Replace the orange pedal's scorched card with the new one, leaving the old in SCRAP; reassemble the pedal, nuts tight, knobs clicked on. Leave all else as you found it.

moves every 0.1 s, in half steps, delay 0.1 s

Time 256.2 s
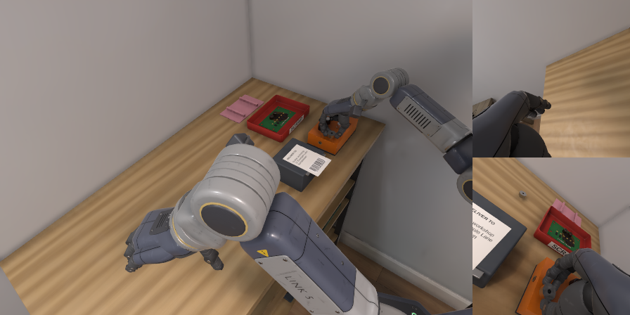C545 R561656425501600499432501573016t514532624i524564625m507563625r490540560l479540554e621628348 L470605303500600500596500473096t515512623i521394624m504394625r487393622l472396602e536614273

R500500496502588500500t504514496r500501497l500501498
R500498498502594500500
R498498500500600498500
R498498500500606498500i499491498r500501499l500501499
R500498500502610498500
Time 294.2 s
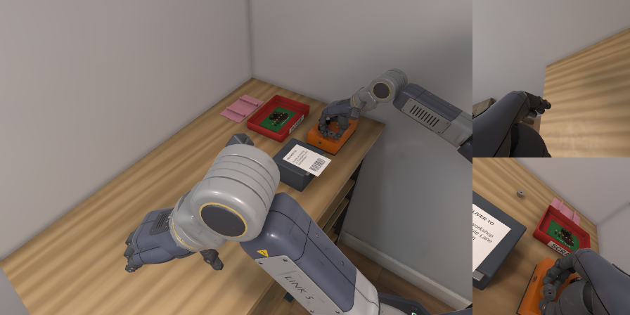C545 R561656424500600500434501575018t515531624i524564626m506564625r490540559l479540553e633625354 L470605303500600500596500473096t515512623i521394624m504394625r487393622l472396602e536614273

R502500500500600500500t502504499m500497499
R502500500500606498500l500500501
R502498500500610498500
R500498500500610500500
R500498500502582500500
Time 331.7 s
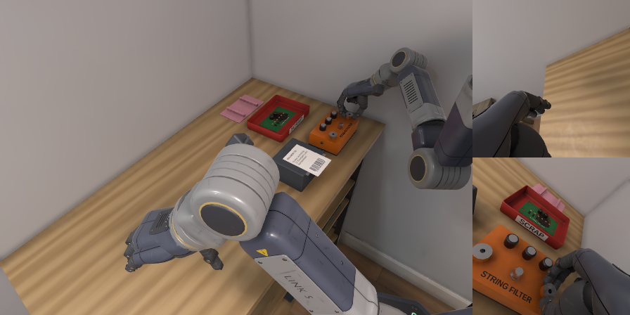C545 R580656447501600499430501571018t515532623i524565625m506565624r490540563l479539557e601629360 L470605303500600500596500473096t515512623i521394624m504394625r487393622l472396602e536614273

R502498498502586500500r500500497l501501498
R500498498500586502500r500500497l500501498
R500498498500590502500r500500497l500500498
R502498500500594500500t502513496l500500498
R502498500500600500500r500501498l500501498
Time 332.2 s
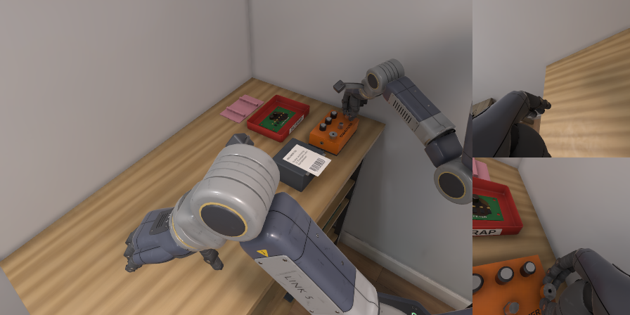C545 R580656446500600500505500600017t515532623i524564625m507564625r490540559l479540554e612629353 L470605303500600500596500473096t515512623i521394624m504394625r487393622l472396602e536614273

R502498500500606500500
R502498500502610500500
R504498500502610500500r499501499l500501499
R504496500500578498500
R504496500500532498500
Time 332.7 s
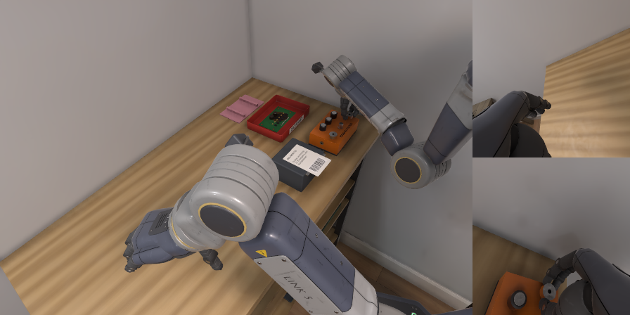C545 R579656447500600501585500552017t516532623i524564625m507564625r490542557l478541552e592628363 L469605303500600500596500473096t515512623i521394624m504394625r487393622l472396602e536614273

R506498497500506500500r500501499
hold
Rt502513496i499494498
R504496500500496500500t500506498i499497499m500498499
R504496500500488500500t499500500i500501500m500501500r500499500
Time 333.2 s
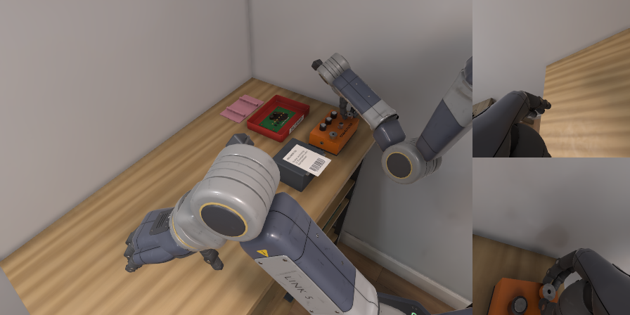C545 R580656447500600500589499546017t516531624i524564625m507563625r490543556l478541551e588626365 L470605303500600500596500473096t515512623i521394624m504394625r487393622l472396602e536614273

R504496498500458500500t500499500i500502500m500502500
R504496498500418500500t500499500i500502500m500503500
R504498498500394502500
R502498498500388502500
R502498498500394500500
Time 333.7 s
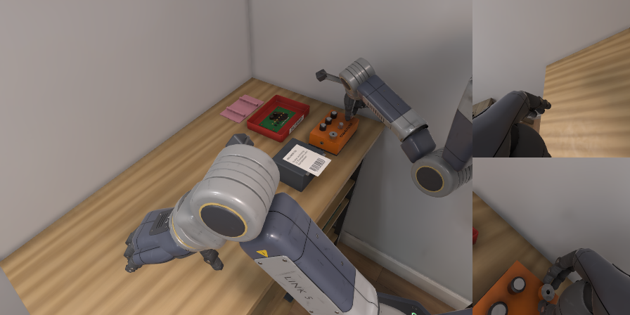C545 R580655446500600500544500590023t516529624i524566625m507566625r490542556l478541551e602629358 L470605303500600500596500473096t515512623i521394624m504394625r487393622l472396602e536614273

R500498498500402500500
R500500498500408502500
R502500500500412502500
R502498500500414502500i500499500
R502498500500414500500r500500501l500500501
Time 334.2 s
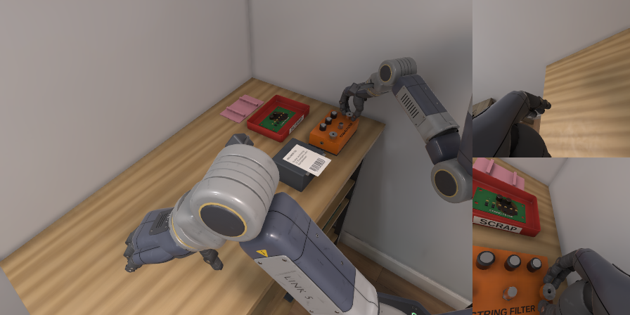C545 R580655446501600499458501591023t516529624i524567625m507567625r490542556l478541551e611629353 L470605303500600500596500473096t515512623i521394624m504394625r487393622l472396602e536614273

R502498500502412500500t499499500
R502498500502422502500r500500501
R502498500500454502500
R502498498r500500502l501499502
Rt500499500i500501500r500500504l501498504
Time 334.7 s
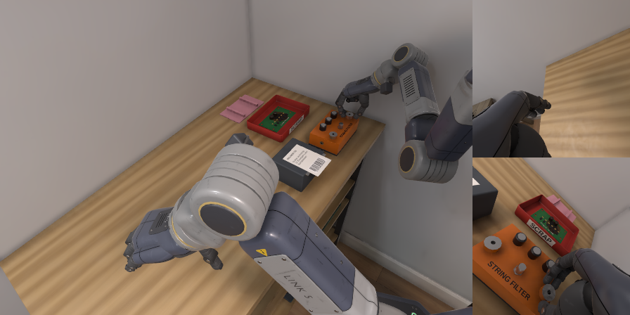C545 R580655447500600500413500550024t515528624i524566625m507567625r490541558l478541552e597628365 L469605303500600500596500473096t515512623i521394624m504394625r487393622l472396602e536614273

Rm500501500r500499503l500500503
Rt500503500i500496500m500496500r500499506l500499506
Rr500499505
R502498498502504500500
R504498498502508500500i499500500m499500500l501500500
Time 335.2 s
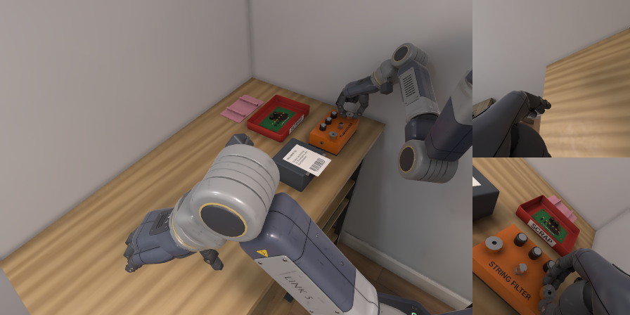C545 R580655447500600500414500550020t515530624i524564625m507565625r490540565l478539560e597628365 L470605303500600500596500473096t515512623i521394624m504394625r487393622l472396602e536614273

R504500498500522500500t501508498i499497499m499497499r500500498l501500498
R504500498498552500500t501514496i499494498m499494497r500500497l501500497
R504500496500576498500t501511496r500500497
R502498498502586500500t501511496i499493498m500493497r500500497l500500497
R502498498502586502500r500500497
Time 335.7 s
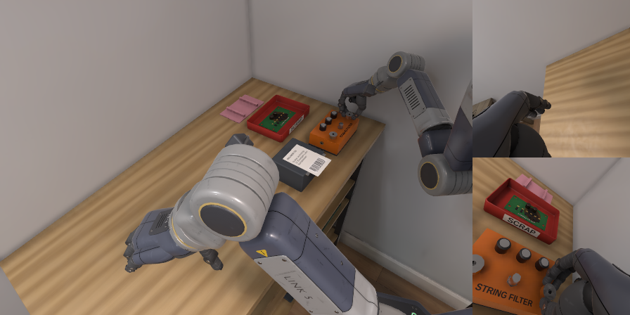C545 R580655446501600500443501582017t515533623i524564625m506565625r490540563l479539557e605629356 L470605303500600500596500473096t515512623i521394624m504394625r487393622l472396602e536614273

R502498498502586500500r500500497l500500498
R502498498500590500500r500500497l501501498
R502498498500596500500l501501498
R502498500500602500500
R504498500500608500500r499501498l500501498
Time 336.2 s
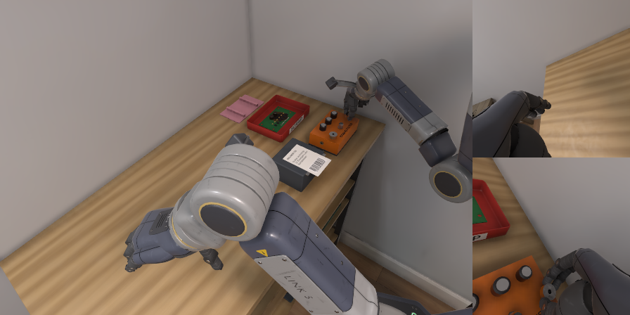C545 R580655446500600500525500597017t516533623i524564625m506565625r491540559l479540553e611629354 L470605303500600500596500473096t515512623i521394624m504394625r487393622l472396602e536614273

R504498500500610500500e396490542
R504498498500608500500t499507498i499496498m500496498l499501499
R504498496500572498500i499497499m500497499r500502499l499501499
R504496498500528498500t499508498i499495499m500496499
Rt500510497i499494498m500494498
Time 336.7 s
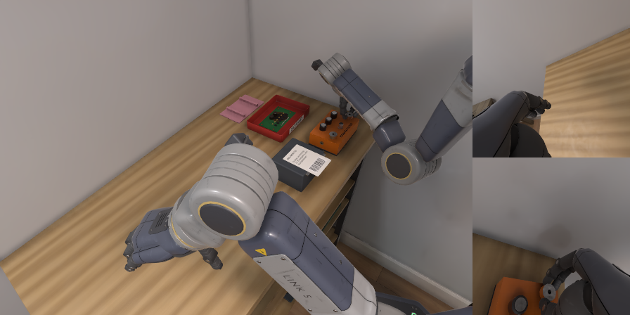C545 R579655447500600500589499546018t515532623i524563625m506565625r490542556l478542551e588626364 L469605303500600500596500473096t515512623i521394624m504394625r487393622l472396602e536614273

R506498495t501512497i499494498l501500500
hold
Ri499494499m500493498r500501500
R504498498500496500500t500505498i499497499m500497499
R504498498500488500500t500499500i500500499m500501500r500499500l499500500
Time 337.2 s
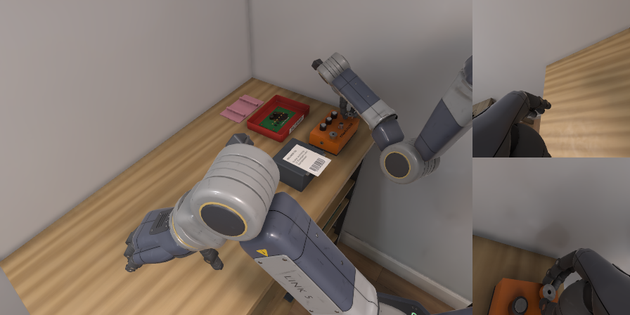C545 R580655447500600500589499545017t516532623i524563625m506564625r490543556l478542551e587626365 L470605303500600500596500473096t515512623i521394624m504394625r487393622l472396602e536614273

R504498498500456500500t500498500i500502500m500502500r500499500
R504498498500416502500
R504498496500394502500
R504498496500388500500
R502498498500392500500
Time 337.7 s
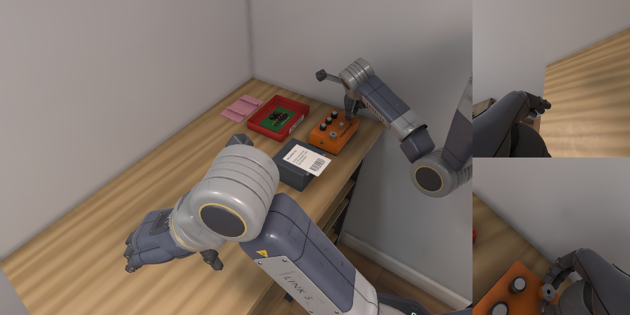C545 R580655446500600500545500589022t516529624i524566625m506566625r490542556l477542551e602629358 L470605303500600500596500473096t515512623i521394624m504394625r487393622l472396602e536614273

R500498500502400502500i500498499
R498496500502404502500
R500496498502408502500
R502496498500412502500
R504498500500414500500
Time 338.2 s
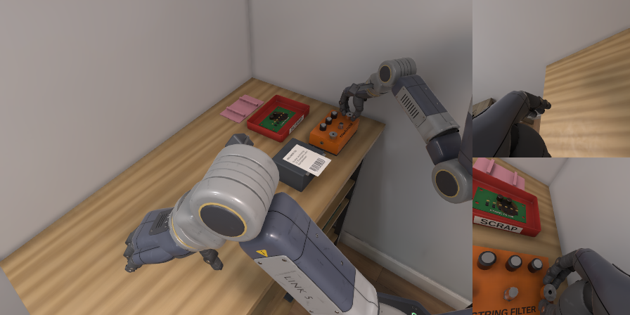C545 R580656446501600499457501590022t516530623i524565624m506567625r490542556l477542551e611629353 L470605303500600500596500473096t515512623i521394624m504394625r487393622l472396602e536614273

R504498500502412500500
R502498500502422502500
R502496502502456502500
R502496500500486500500
hold
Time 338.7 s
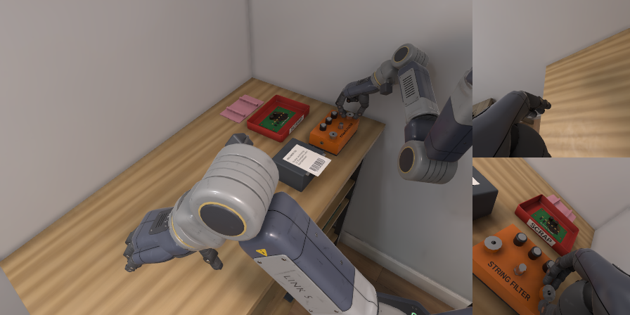C545 R580655447500600500413500550022t516529624i524565624m506567625r490542556l477542551e596628365 L469605303500600500596500473096t515512623i521394624m504394625r487393622l472396602e536614273

hold
Rt499502501i500498501m500496500r500498510l502497509
R504500498502502500500
R504500498502508500500t499500500i499501500m500499500
R504500498500518500500t501507498i499499499m500498499r500501500l501500500
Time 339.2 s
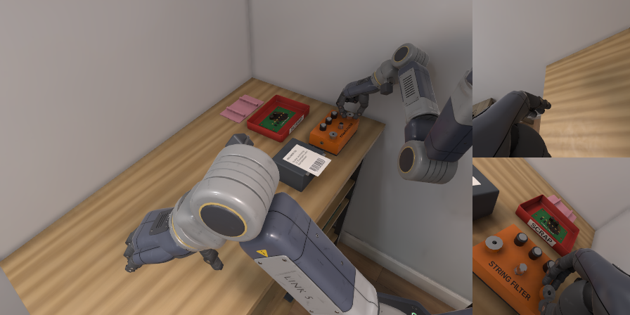C545 R580655446500600501414500551020t515530625i524564626m506565625r490540565l479539559e596628365 L470605303500600500596500473096t515512623i521394624m504394625r487393622l472396602e536614273

R504500498498546500500t502513496i499495498m500495497r500500497l501500497
R502500496500574500500t502514495i499493498m499493497
R502498496502584500500t501514496i499491498m499492497r500500497l500500497
R502498498502584502500t501513496r500500497
R500498500500586502500r500500497l500500498
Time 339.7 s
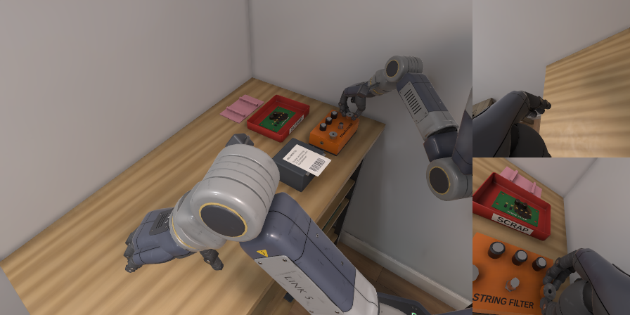C545 R580656446501600500455500589016t515533623i524565625m506565625r490540562l479539556e609629354 L470605303500600500596500473096t515512623i521394624m504394625r487393622l472396602e536614273

R500498500500590500500r500500497l501501498
R502498498500594500500l501501498
R502498500500600500500r500501497l500501498
R502498500500606500500
R502498500502610500500
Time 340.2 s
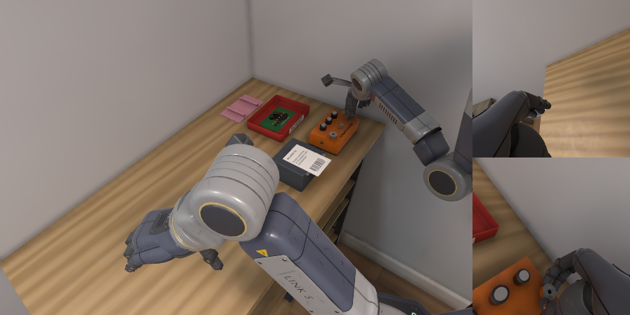C545 R580656446500600500540500592016t515533623i524564625m506564624r491541558l479540553e608629355 L470605303500600500596500473096t515512623i521394624m504394625r487393622l472396602e536614273

R504498500500610498500r499501499l500501499
R504498498500582498500t501508498i498494498m501496499
R504498498500538500500r499501499l500501499
R504498498500508500500r500502499
hold
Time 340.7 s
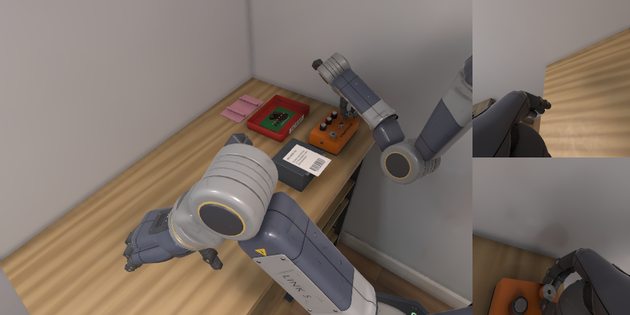C545 R580655447500600500589500545017t515532624i524564625m507564625r490542556l478541551e587626365 L469605303500600500596500473096t515512623i521394624m504394625r487393622l472396602e536614273

hold
R504498498500496500500t500505498i499497499m500498499r499500500
R504498498500490500500t499500500i500501500m500501500r500499500
R504498496500460500500t500499500i500502500m500502500
R504500498500420500500t500498500i500503500m500503500
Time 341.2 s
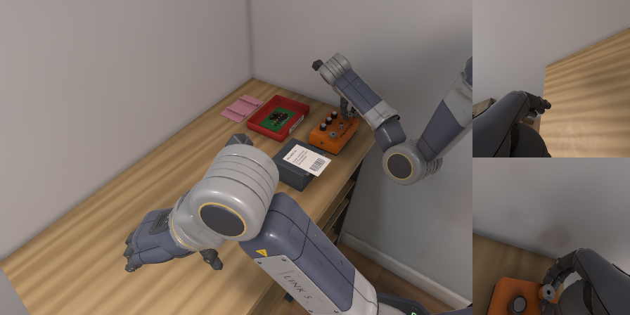C545 R580655447501600500586500551020t515530624i524565625m507564625r490542556l478542551e588627365 L469605303500600500596500473096t515512623i521394624m504394625r487393622l472396602e536614273

R502500498500396502500
R502498498500390502500i501500500
R502496498500394500500t500499500i500499500r500500501l500500501
R500498498500400500500t500498500r500498503l500499501
R500498500500406502500i499499500l500499501
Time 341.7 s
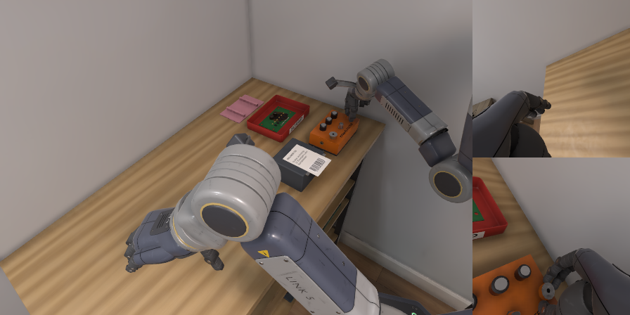C545 R581656446501600499509501600024t515528624i524567625m507566625r490542557l478542552e610629354 L470604303500600500596500473096t515512623i521394624m504394625r487393622l472396602e536614273

R502498500502412502500t500499500r500499502l500500501
R502498500502414502500r500500502l500500502
R504498500500414500500
R502498500500412500500
R500498500500418502500i500499500l501500501
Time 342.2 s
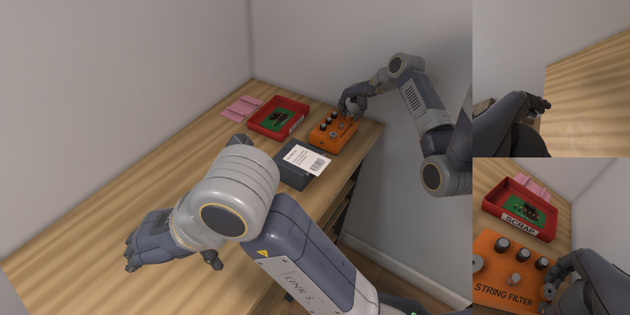C545 R581656446501600500432501574026t515527624i523567625m507567625r490540560l478541554e606629356 L470605303500600500596500473096t515512623i521394624m504394625r487393622l472396602e536614273

R502496500502450502500
Rr500500502l501499502
Ri500501500m500501500l501498503
Rr500499503
Rt500504501i500496500m500496501r500500504l500500503
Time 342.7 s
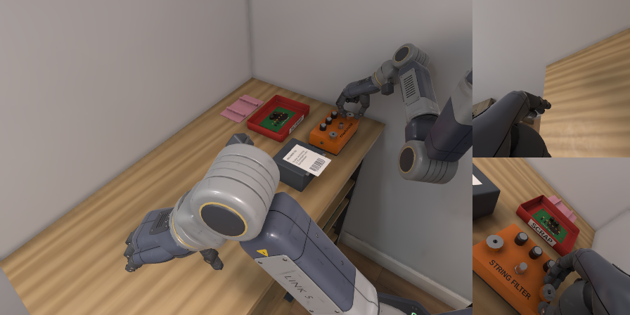C545 R581655446500600501413500550025t515527624i523567625m507567625r490540562l479539557e596628365 L470605303500600500596500473096t515512623i521394624m504394625r487393622l472396602e536614273

R500500498
R500500498500504500500t500501500i500498500m500498500l500500502
R502500498500508500500t500503498i500499499l500500501
R504500498500518500500t500503499i500498499m500497499
R504500498498546500500t501506499i500497499
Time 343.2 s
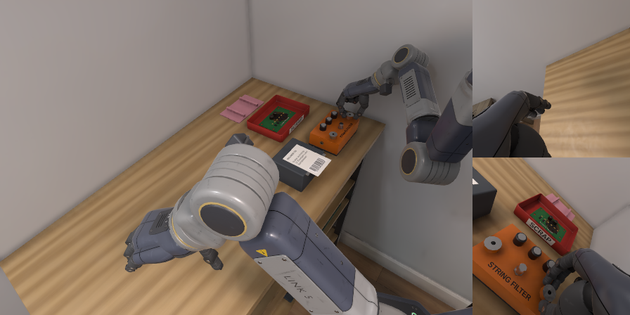C545 R580655446500600501416500554020t515530624i524564625m507565625r490540566l479539560e597629364 L470605303500600500596500473096t515512623i521394624m504394625r487393622l472396602e536614273

R502500498500574498500t501511498i499494499m499493498r500500498l500500498
R502498496500584500500t502516495i499491498m499490496r500500497
R502498498502584502500t502516495m499490496l501500497
R502500498502584500500t502514496r500500497
R502498498502590500500t502513496i498493498r500500497l501501497
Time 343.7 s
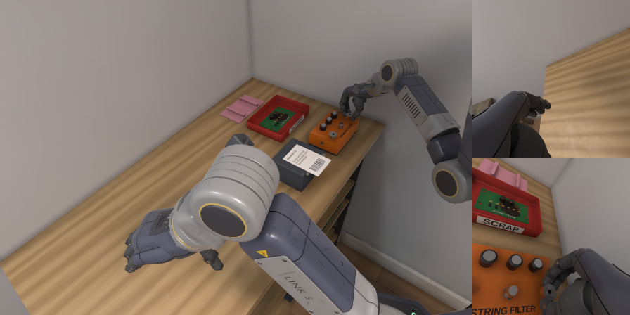C545 R580656446500600500469500595016t515532624i524563625m506564625r490540563l479539557e611629352 L470605303500600500596500473096t515512623i521394624m504394625r487393622l472396602e536614273

R502498498500594500500t501512497m500491497r500500497
R502500500500600500500t501510497i498494498m500492497r500500497l500500498
R502500500500606500500i499494498r500500497l500500498
R504498498500610500500t501509498i499495499m500494498l500500498e396492540
R504498498500610500500t500507498i499496499m500495498r499501498l500501498
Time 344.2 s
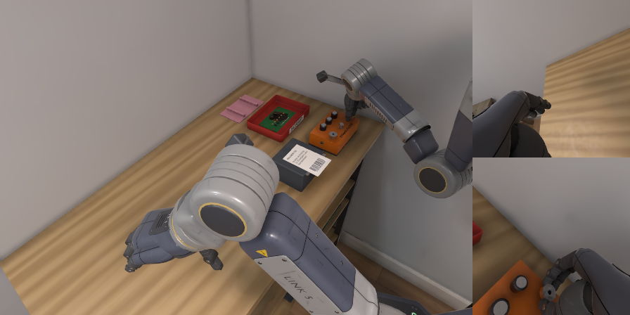C545 R580656446500600500558500581017t515531624i524563625m507564625r491540558l479540553e604629358 L470605303500600500596500473096t515512623i521394624m504394625r487393622l472396602e536614273

R502498498500582498500t500506498i499497499m499496498
R504498498500538498500r500502499l500501499
Rt500507498i499496499m499495498
Rt501512497i499494498m500493497
R502498498500500500500t501516496i499492498m500491497
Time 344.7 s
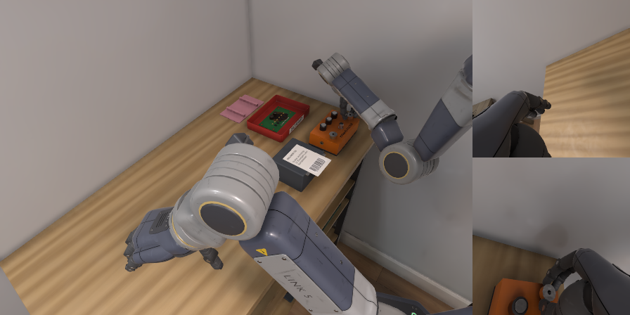C545 R580656447500600500589499545018t515531624i523563625m506564625r490542557l478541551e586626364 L470605303500600500596500473096t515512623i521394624m504394625r487393622l472396602e536614273

R502498498r499501499
Rt500515495
hold
hold
R502498498
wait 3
R502498498500494500500t500510497i499495498m500494498
R504498496500480500500t500502500i500499500m500499500
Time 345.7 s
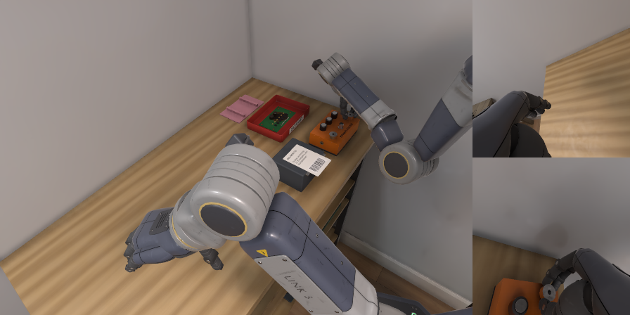C545 R580656447501600500589499545017t515532624i524563625m506563625r490543556l478541551e586626365 L470605303500600500596500473096t515512623i521394624m504394625r487393622l472396602e536614273

R504498496500444502500t500499500i500501500m500501500
R504500496500410502500t500498500i500502500m500503500
R504500498500392500500t499497500i500503500m500504500
R502498498500390500500m500503500
R500498498500398500500i500501500
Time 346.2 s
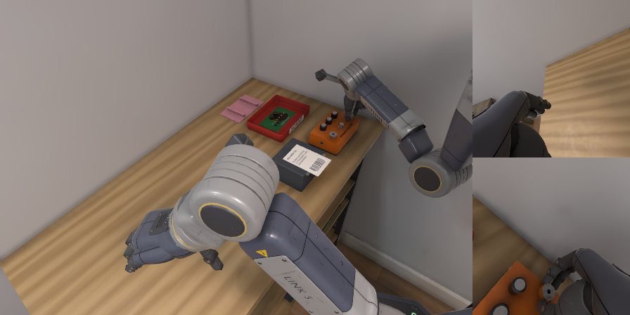C545 R580656446500600500548500588023t516529624i524566626m506566626r490543556l478541551e604629357 L470605303500600500596500473096t515512623i521394624m504394625r487393622l472396602e536614273

R500498498500404502500
R502498500500408502500r500500501l500500501
R504498500500412502500r500499502
R504498500500416502500
R502500500500414500500l500499501
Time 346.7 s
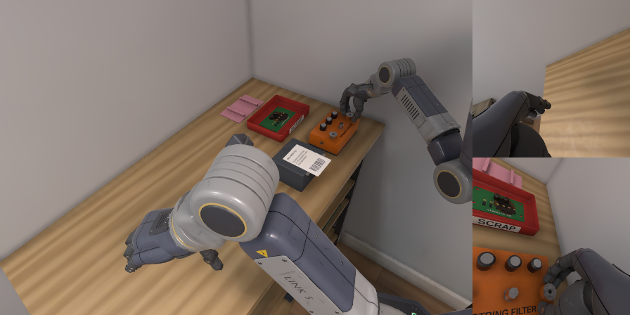C545 R580656446501600499460501592026t515527625i524567626m506568626r490542557l478541552e611629353 L470605303500600500596500473096t515512623i521394624m504394625r487393622l472396602e536614273

R502500500502412500500
R500498500502430502500t500499500r500499504l500500502
R502496500502466502500l500500503
Rr500500504l501500503
Rr500501503
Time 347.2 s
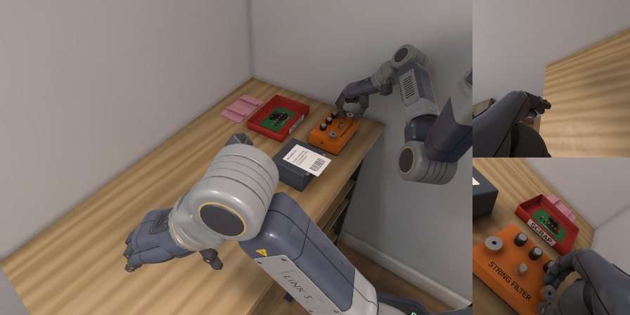C545 R580656446500600501414499550026t515527625i524567626m506568626r490541561l478541555e596628364 L469605303500600500596500473096t515512623i521394624m504394625r487393622l472396602e536614273

Rr500500502l500500502
Rt500502500i499498500m500499500r500499503l501499503
Rt500507499i499496499m500497499r500499502
R502500500500504500500t500504500i500496500m500496500r500499502l501499502
R502500500500510500500t500503499i500498499m500498499
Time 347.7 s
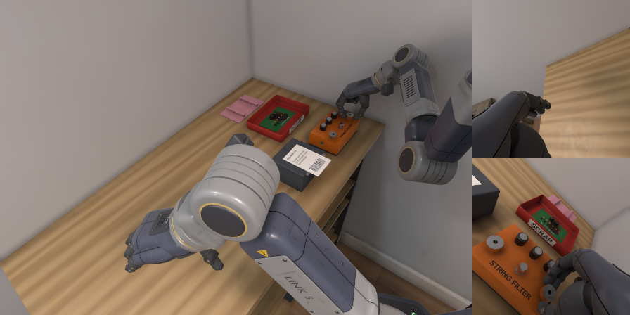C545 R580655446500600501414500550023t515529624i523565625m506567625r490541565l479540559e596628364 L470605303500600500596500473096t515512623i521394624m504394625r487393622l472396602e536614273

R504500498500530498500t501508498i499496499m500496499r500500498l500500498
R504500496500558498500t501514496i499493498m500494498r500500497
R502498496500578500500t502514496i499492498m500494498r500500497l501500497
R502498498500584502500r500500497l501501497
R502498500502584502500i498491497m500493497r500500497
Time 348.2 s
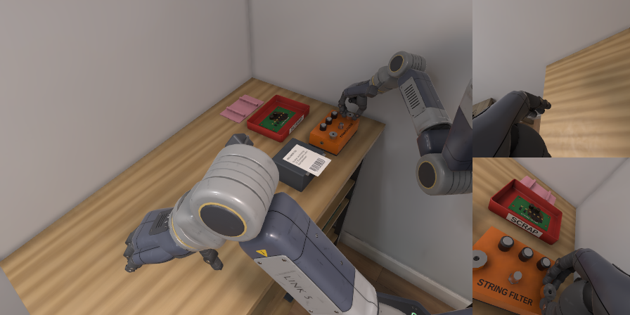C545 R580656446501600500440501580017t515533624i524564625m506565625r490540563l479539557e606629355 L470605303500600500596500473096t515512623i521394624m504394625r487393622l472396602e536614273

R502498498502586500500r500500497l500500498
R500498498500592500500r500500497l500500498
R502498500500596500500
R502498500500602500500r500501497l500501498
R502498500502608500500
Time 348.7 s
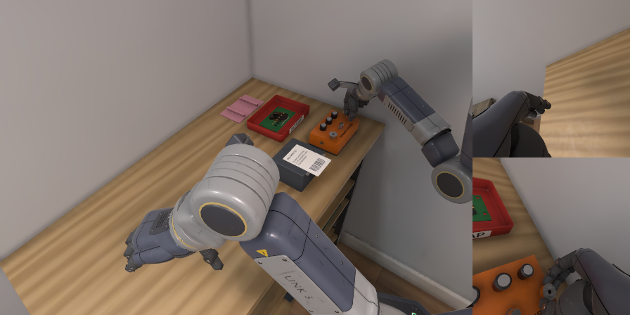C545 R580656446500600500519500598017t515532624i524564625m507564625r490540559l479540553e610629354 L470605303500600500596500473096t515512623i521394624m504394625r487393622l472396602e536614273

R504498500502612500500
R504498500500604500500t501510496i499493498m499496498r500501499l500501499
R504498498500564500500t501508498i499494499m499497499e427482527
Rm500498499r500501499
Rr499501499
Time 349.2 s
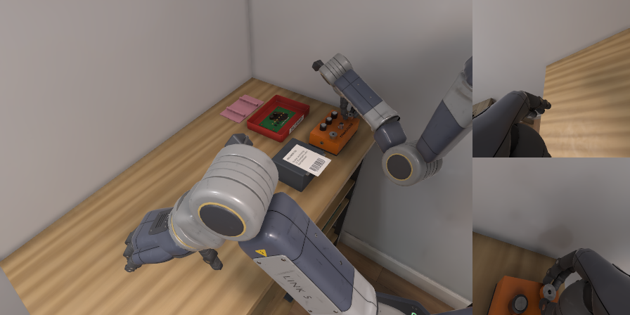C545 R580656447500600500588500547017t516532624i524564625m506564624r490541557l478542551e587626364 L469605303500600500596500473096t515512623i521394624m504394625r487393622l472396602e536614273

R504498498500500500500t501510497i499493498m500497499
Rt500512496i499492498m500496499r500501499
Rt500510497i499494498m500497499r500501500
R504498498500494500500t500503499i499498499m500499499r500501500
R504498498500482500500t500499500i500501500m500501500r500499500
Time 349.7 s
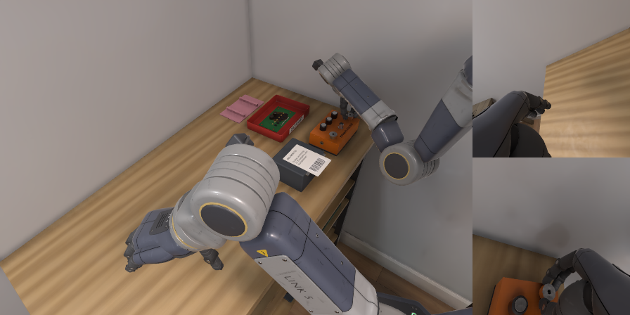C545 R580656446500600500589500545017t516532624i524564625m506563624r490543556l478542551e586626364 L470605303500600500596500473096t515512623i521394624m504394625r487393622l472396602e536614273

R504498498500444500500t500498500i500502500m500503500r500499500
R504498498500408500500t500498500i500503500
R504498498500392500500
R502498498500390500500m500499500
R500498498500396502500t500499500m500499500
